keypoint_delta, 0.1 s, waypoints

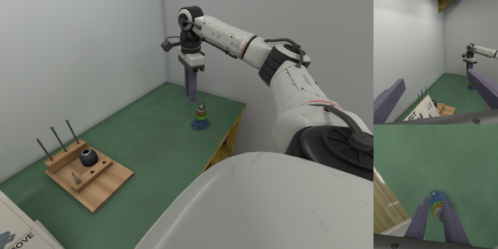R 15 340 612, 1 100 1, -34 -1 94, 26. L -358 43 -70, 9 7 99, 99 -11 -8, 128. Base. Head -58 38. Camera 515, 0 62 79, 100 0 0

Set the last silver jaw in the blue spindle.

R474495478498500494501500504 L500500500500500500500500500 B500500500
